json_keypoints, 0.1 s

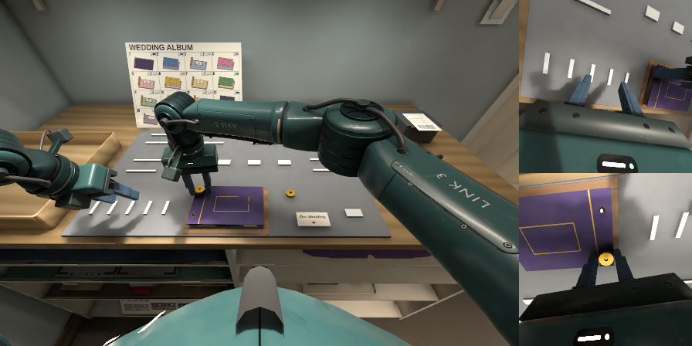R 455 151 46, -1 0 -100, -13 99 0, 30. L 402 311 80, 42 -18 -89, 0 -98 20, 50. Base. Head 0 44. Camera 111 0 433, 72 0 -69, 0 -100 0
{"right": {"points": [456.2, 150.9, 165.7, 458.7, 126.3, 45.6, 451.9, 176.3, 45.8]}, "left": {"points": [352.4, 332.8, 186.5, 402.1, 276.5, 86.6, 402.4, 345.0, 72.6]}, "base": [0.0, 0.0, 0.000], "head": [0.001, 0.766]}

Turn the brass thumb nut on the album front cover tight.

{"right": {"points": [456.4, 150.6, 165.5, 466.3, 136.6, 45.2, 444.0, 166.7, 45.7]}, "base": [0.0, 0.1, 0.000], "head": [-0.002, 0.767]}
